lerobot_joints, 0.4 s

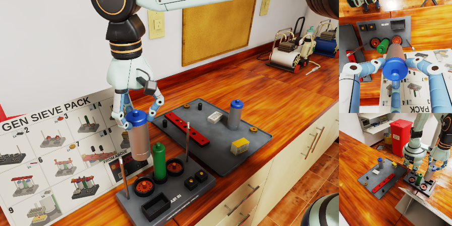R joints -37 26 68 -4 81 -12, 455 328 289, 1 -2 -100, 64 76 -1, 43, tips 0 -30 146, 25 15 146, -25 15 146. Torso joints 307. Base. Camera 98 545 570, 62 -56 -55, -68 -73 -2
{"j1.pos": -37.1, "j2.pos": 26.4, "j3.pos": 68.1, "j4.pos": -4.3, "j5.pos": 81.2, "j6.pos": -12.3, "grip.pos": 30, "thumb_x.pos": 0.0, "thumb_y.pos": -30.1, "thumb_z.pos": 145.9, "index_x.pos": 24.9, "index_y.pos": 15.0, "index_z.pos": 145.5, "middle_x.pos": -24.9, "middle_y.pos": 15.4, "middle_z.pos": 145.9, "t1.pos": 307.1, "forward.pos": 0.0, "left.pos": 0.0, "turn_left.pos": 0.0}

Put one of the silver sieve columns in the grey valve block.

{"j1.pos": -37.0, "j2.pos": 29.1, "j3.pos": 78.0, "j4.pos": -4.3, "j5.pos": 68.4, "j6.pos": -11.5, "grip.pos": 20, "thumb_x.pos": 0.0, "thumb_y.pos": -9.1, "thumb_z.pos": 137.4, "index_x.pos": -0.6, "index_y.pos": 0.0, "index_z.pos": 132.3, "middle_x.pos": 1.0, "middle_y.pos": 0.2, "middle_z.pos": 131.9, "t1.pos": 307.1, "forward.pos": -0.2, "left.pos": -0.1, "turn_left.pos": 0.0}
